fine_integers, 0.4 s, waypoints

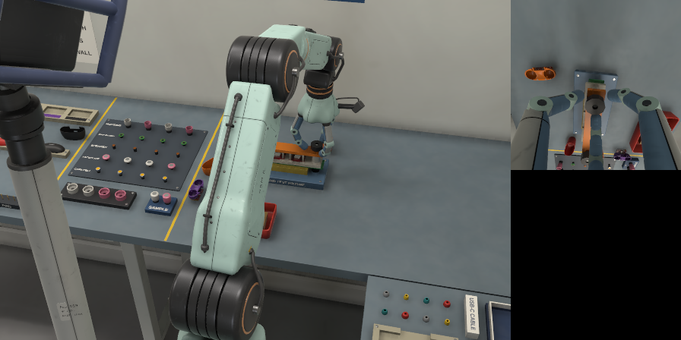R 494 -267 101, -1 0 -100, -73 68 0, 41, tips 0 -28 146, 25 14 146, -24 14 147. Base. Camera -628 -8 1002, 76 -7 -65, -12 -99 -2
49363,-26670,10085,12507,-28750,-11,4052,0,-2826,14602,2463,1376,14638,-2442,1430,14679,0,0,0

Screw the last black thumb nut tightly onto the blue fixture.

49437,-26665,10151,12170,-28894,-12,2660,0,-1954,14681,1836,1057,14645,-1747,958,14691,-23,9,-1
